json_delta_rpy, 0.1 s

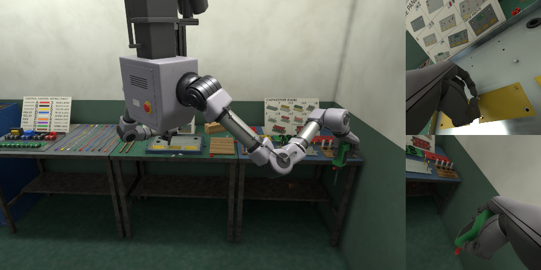R 554 -532 1063, 0 0 -100, 98 -21 0, 35, tips 16 21 124, 23 71 126, 5 71 125, -13 68 121, -32 65 109. L 364 503 817, -7 -2 -100, -49 -87 5, 0, tips 15 -35 109, 21 -53 110, 5 -44 67, -12 -41 60, -27 -38 54. Base. Camera -552 -862 1599, 62 68 -40, 74 -68 -1

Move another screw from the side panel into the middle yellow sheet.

{"right": {"grip": 0.21}, "left": {"position": {"x": -0.5, "y": 0.1, "z": -0.4}}}
